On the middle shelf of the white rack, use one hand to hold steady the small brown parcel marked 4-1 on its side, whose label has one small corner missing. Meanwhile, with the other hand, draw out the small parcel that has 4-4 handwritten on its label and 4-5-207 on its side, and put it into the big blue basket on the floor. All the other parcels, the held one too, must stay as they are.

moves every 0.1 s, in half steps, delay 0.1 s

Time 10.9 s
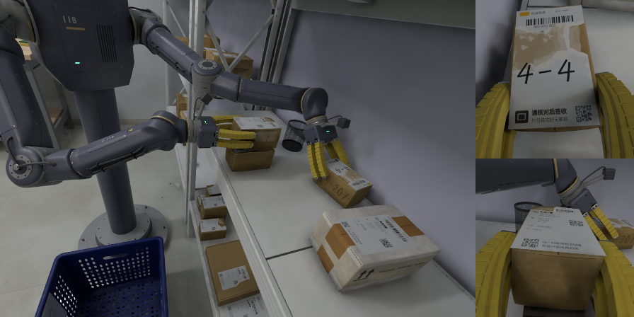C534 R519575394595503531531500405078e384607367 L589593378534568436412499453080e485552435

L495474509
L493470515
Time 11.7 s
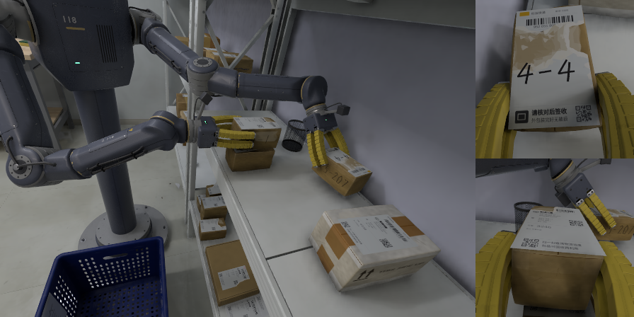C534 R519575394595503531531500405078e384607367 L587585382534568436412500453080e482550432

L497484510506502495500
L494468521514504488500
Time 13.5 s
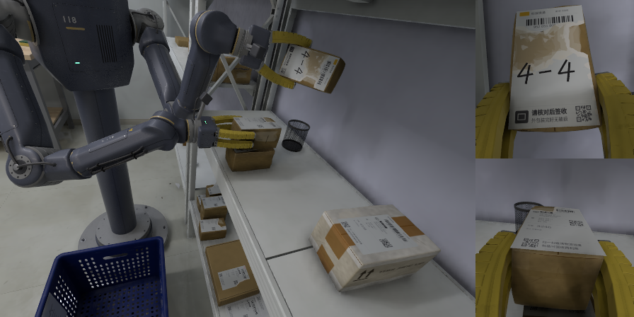C534 R519575394595503531531500405078e384607367 L539521399599510503491598483080e463590437

L365462507499492462500e484540521
L365490524501492463500e465560529
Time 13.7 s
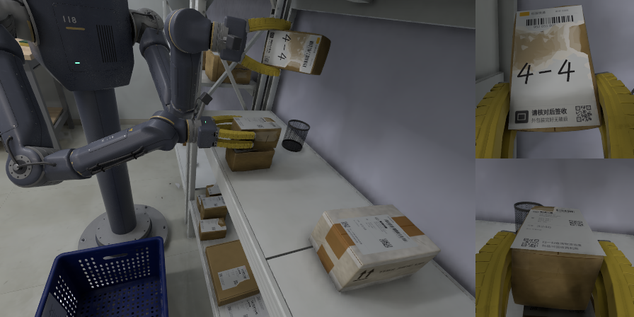C534 R519575394595503531531500405078e384607367 L525516400600496506505598482080e461594439

L368520542501494466500e451582543
L376540556503494470500e445592558
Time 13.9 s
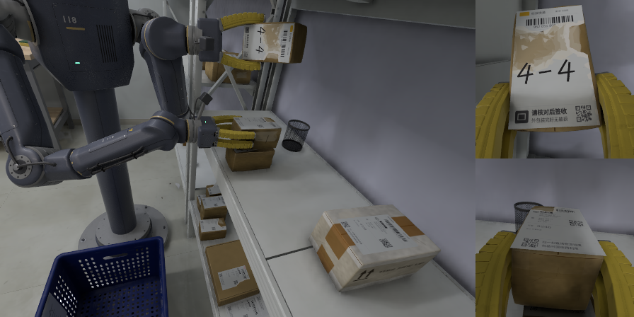C534 R519575394595503531531500405078e384607367 L515517402599487507514597483080e459597440

L389558568504494475500e445596574
L395568573506496479500e442596584
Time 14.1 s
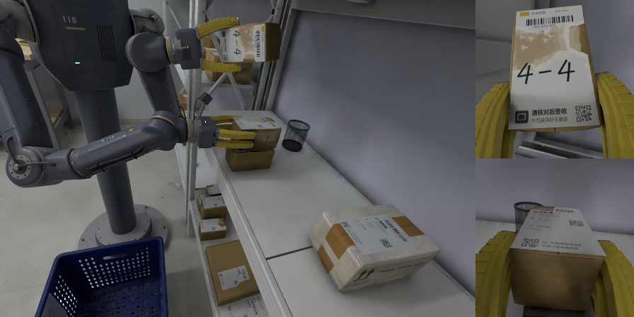C534 R519575394595503531531500405078e384607367 L499524410596475508526595485080e450612450

L404580575509496485500e438594596
L414590572514494488500e435588607
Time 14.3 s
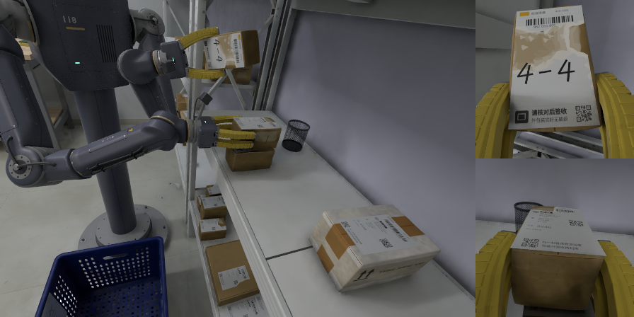C534 R519575394595503531531500405078e384607367 L489532418595469508532594488080e444622460

L425604564520492490500e438582622
L433614554525494491500e437574636
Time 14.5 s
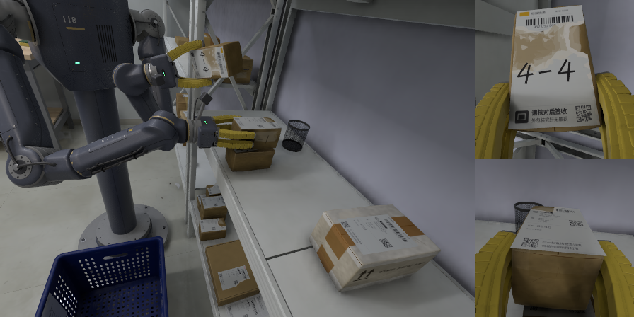C534 R519575394595503531531500405078e384607367 L481542425594465507535594495080e438630472

L441626537529496489500e440564646
L448632521531500489500e459546648
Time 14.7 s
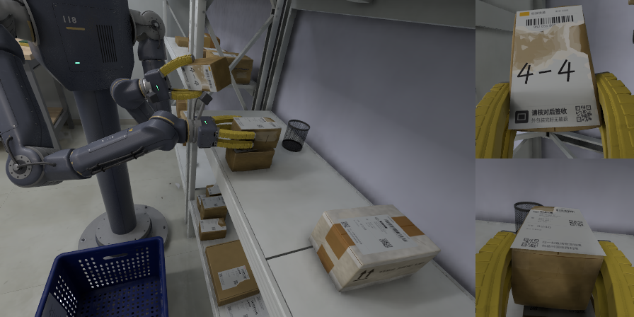C534 R519575394595503531531500405078e384607367 L474555429592461505538592505080e431637488

L455638503535506487500e487530644
L457638490537512485500e508516630
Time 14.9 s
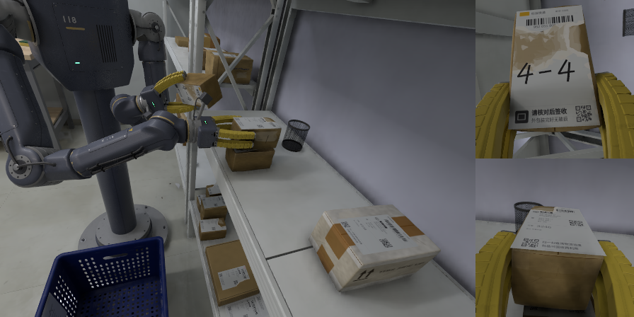C534 R519575394595503531531500405078e384607367 L469569430590457498543589515080e430641503

L457638474535518484500
L454634464534522486500
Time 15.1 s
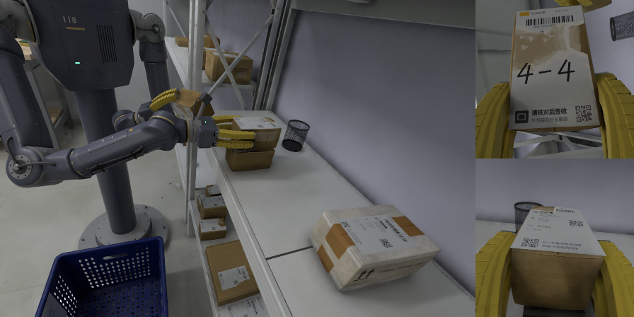C534 R519575394595503531531500405078e384607367 L465583427587453487549584524080e431641514

L452632458533522490500
L449630455533522493500e515496537
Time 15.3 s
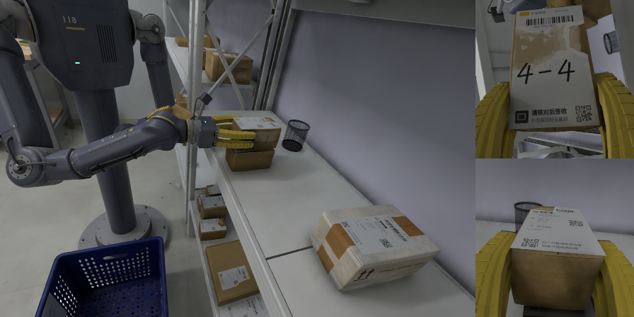C534 R519575394595503531531500405078e384607367 L459597423583451474555578529080e432641520

L450630454531522496500e514496521
L452630455531522499500e509498512
